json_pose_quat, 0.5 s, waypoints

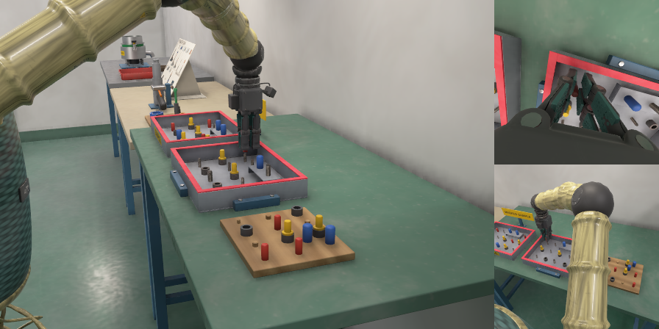R 675 361 57, 0 0 -100, 15 -99 0, 12. Camera 480 -945 428, 14 94 -31, 99 -15 -2
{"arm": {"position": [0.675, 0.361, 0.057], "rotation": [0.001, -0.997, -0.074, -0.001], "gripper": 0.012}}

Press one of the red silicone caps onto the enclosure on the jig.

{"arm": {"position": [0.675, 0.361, 0.050], "gripper": 0.010}}
